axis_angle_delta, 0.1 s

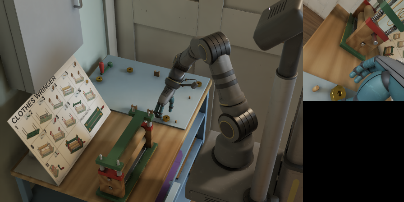R 370 -143 51, 0 0 -100, 39 92 0, 45, tips 13 11 105, 18 68 105, 3 68 105. Base. Camera -86 1102 1249, 29 -70 -65, -93 -38 -1

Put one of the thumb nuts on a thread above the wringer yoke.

position: -0.4 -0.2 -0.6; rotation: -0.05 0.10 0.99 1.3; thumb: 0.0 0.0 0.0; index: 0.0 0.0 0.0; middle: 0.0 -0.1 0.0
base: 0.0 0.0 0.0
